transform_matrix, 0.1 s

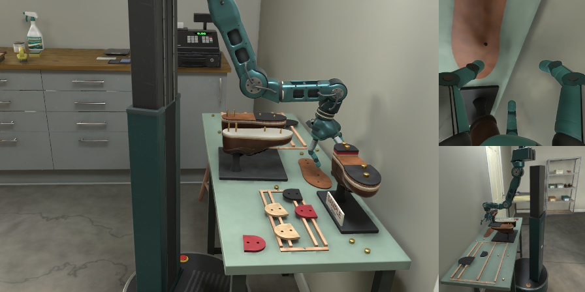R 507 76 90, 43 7 -90, 90 9 43, 109, tips 0 -63 153, 54 31 152, -54 31 153. Base. Camera 384 -1273 657, -19 90 -39, 97 22 3
matrix: -0.114 0.898 0.426 0.507 0.993 0.091 0.075 0.076 0.028 0.431 -0.902 0.090; gripper: 0.109; thumb: 0.000 -0.063 0.153; index: 0.054 0.031 0.152; middle: -0.054 0.031 0.153
base: 0.000 0.000 0.000

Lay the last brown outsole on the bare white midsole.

matrix: -0.179 0.897 0.403 0.509 0.984 0.167 0.064 0.071 -0.010 0.408 -0.913 0.086; index: 0.054 0.032 0.152; middle: -0.055 0.031 0.153
